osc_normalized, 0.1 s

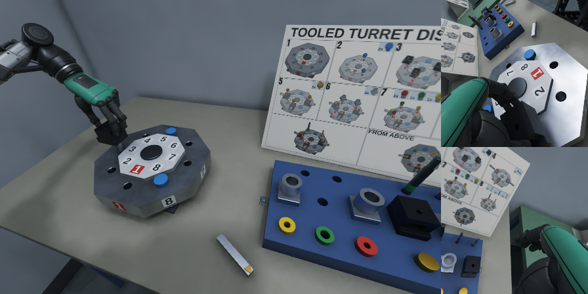R 373 -400 307, 0 1 -100, 90 -43 0, 96, tips 15 -12 123, 21 106 124, 4 106 125, -13 107 122, -28 104 102. L 460 447 112, 1 1 -100, 2 100 1, 46, tips 15 -16 124, 25 -76 125, 7 -77 125, -10 -42 56, -22 -41 51. Base. Head 17 32. Camera 155 27 382, 72 25 -65, 29 -96 -5

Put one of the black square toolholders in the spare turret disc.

[0.000, 0.000, 0.000, 0.000, 0.000, 0.000, -1.00, 0.000, 0.000, 0.000, 0.000, 0.000, 0.000, 0.000, 0.000, 0.000, 0.000, 0.000, 0.000, 0.000, 0.000, 0.000, 0.000, 0.001, -0.016, 0.000, 0.000, 0.000, 0.35, 0.000, 0.000, 0.000, 0.000, 0.000, 0.000, 0.000, 0.000, 0.000, 0.000, 0.000, 0.000, 0.000, 0.000, 0.000, 0.000, 0.000, 0.000, 0.000, 0.000]
